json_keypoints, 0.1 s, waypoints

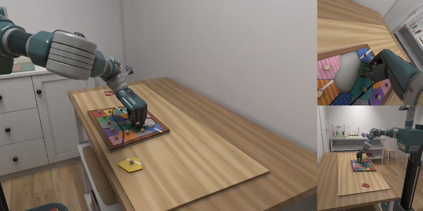R 472 -262 41, -1 3 -100, 56 -83 -3, 6, tips 16 31 125, 16 60 126, 7 44 70, -10 41 62, -22 40 56. Base. Camera 169 -1063 460, 41 83 -38, 90 -44 -1
{"arm": {"points": [472.6, -265.2, 161.3, 464.4, -251.0, 41.7, 479.1, -272.5, 40.9], "thumb": [15.5, 30.9, 125.1], "index": [16.1, 59.9, 126.0], "middle": [6.6, 44.1, 69.7], "ring": [-9.9, 40.6, 61.8], "little": [-21.6, 40.0, 56.1]}, "base": [0.0, 0.0, 0.000]}

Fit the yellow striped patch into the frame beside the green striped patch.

{"arm": {"points": [471.7, -264.1, 169.3, 460.1, -244.7, 49.6, 483.3, -278.8, 49.0], "thumb": [15.5, 19.9, 124.2], "index": [15.0, 72.9, 124.9], "middle": [6.6, 44.1, 71.7], "ring": [-9.9, 40.6, 63.8], "little": [-21.6, 40.0, 58.1]}, "base": [-0.4, -0.1, 0.000]}
